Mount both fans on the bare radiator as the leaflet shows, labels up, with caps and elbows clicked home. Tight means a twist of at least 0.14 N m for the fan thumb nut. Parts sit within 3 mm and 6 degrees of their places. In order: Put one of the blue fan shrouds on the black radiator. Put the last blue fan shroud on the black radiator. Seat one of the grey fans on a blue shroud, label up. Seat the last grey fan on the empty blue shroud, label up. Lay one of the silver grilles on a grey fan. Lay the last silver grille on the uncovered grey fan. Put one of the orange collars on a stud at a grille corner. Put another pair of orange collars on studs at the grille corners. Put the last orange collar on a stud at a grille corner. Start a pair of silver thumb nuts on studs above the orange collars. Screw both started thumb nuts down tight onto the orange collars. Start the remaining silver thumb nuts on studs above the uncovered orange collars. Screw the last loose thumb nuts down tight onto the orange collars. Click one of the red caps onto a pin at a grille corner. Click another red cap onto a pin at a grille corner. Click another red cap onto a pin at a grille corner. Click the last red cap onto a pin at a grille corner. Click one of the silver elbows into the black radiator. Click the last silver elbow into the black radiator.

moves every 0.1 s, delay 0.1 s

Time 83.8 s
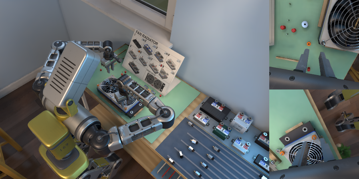C552 R489760425500600500416500446031e537704371 L461770503499600499431499428027e390710492

L502512503
hold
L500501500
hold
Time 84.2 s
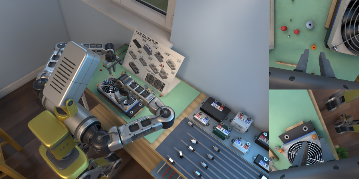C552 R489759425500600500417500444031e537704371 L462776505500600500431499428027e392713492

L500501500
L500505500
L500511500
L500518500
L501521501
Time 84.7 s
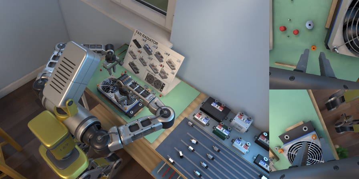C552 R489759425500600500417500444031e537704371 L462778505500600500431500428027e392714492

L501520500
L500514500
L500507500
L500502500
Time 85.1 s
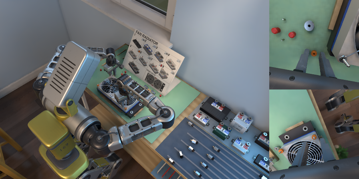C552 R489760425500600500417500444031e537704371 L463786505499600500431499428027e393717492

hold
L500500500500500500473
hold
hold
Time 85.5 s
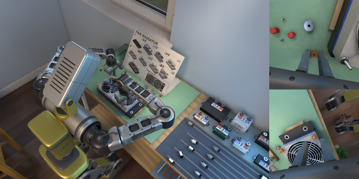C552 R489759425500600500417500444031e537704371 L463787505500600500431500428014e393718492

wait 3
L500494500
L500486500
L500473499
L500463496
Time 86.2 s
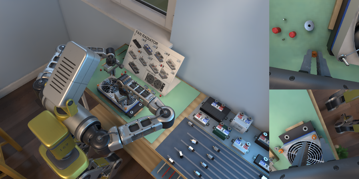C552 R489760425500600500417500444031e537704371 L463785505500600500431500428014e393716492

L500456493
L500456488
L500467481
L500482476
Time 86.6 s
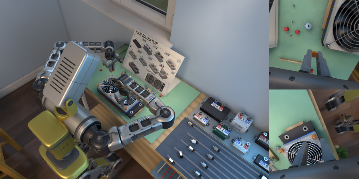C552 R489759425500600500417500444031e537704371 L463767502500600500431500428014e391709492

L499495479
L499501485
L500503493
L501503498
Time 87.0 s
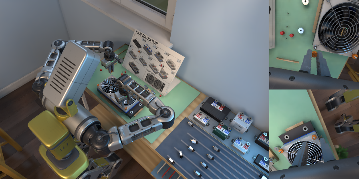C552 R489759425500600500417500444031e537704371 L462762494500600500431500428014e390707492

L500502500
L500501500
hold
hold
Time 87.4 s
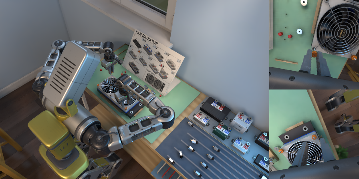C552 R489759425500600500417500444031e537704371 L463763493500600500431500428014e391708492

L500505500
L500510500e499500500
L500512500
L500511500
L500511500
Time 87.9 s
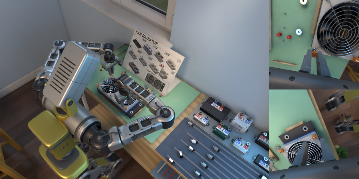C552 R489759425500600500417500444031e537704371 L463766493500600500431500428014e391708492

L500509500
L500505500
hold
hold
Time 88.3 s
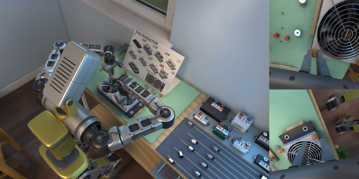C552 R489760425500600500417500444031e537704371 L463770493500600500431500428014e391710492

L500500500500500500513
hold
hold
hold
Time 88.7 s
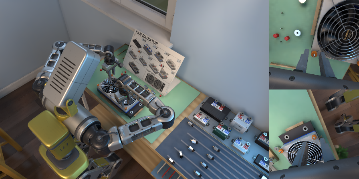C552 R489759425500600500417500444031e537704371 L463770493500600500431500428027e391710492

L500499500
L500493500
L501486500500501499500
L508484498500506499500
L516487495500513500504
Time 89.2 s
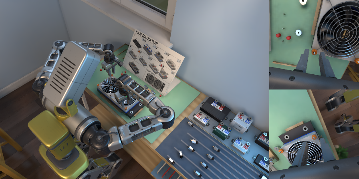C552 R489759425500600500417500444031e537704371 L463766493500600500430500429027e391709492

L529492490500526501500
L539496487500538500500
L547503484500547500500
L549510484500549500500
